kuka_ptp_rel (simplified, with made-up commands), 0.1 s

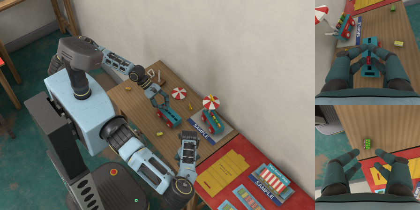R joints 19 83 -47 127 67 -72 60, 334 -320 61, 1 2 -100, 97 -26 1, 33, tips 19 -25 131, 19 24 131, -19 24 131, -19 -23 131. L joints 57 42 -87 107 76 -27 48, 442 -32 103, 20 -77 -60, -95 0 -31, 0, tips 19 7 130, 19 -7 130, -19 -8 131, -19 14 131. Torso joints 720. Base. Camera -230 -840 1578, 35 46 -81, 78 -63 -2

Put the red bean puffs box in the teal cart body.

R: GRIP(32.9)
L: PTP_REL {A1 -0.04, A2 0.07, A3 -0.01, A4 0.09, A5 -0.10, A6 0.02, A7 0.06}
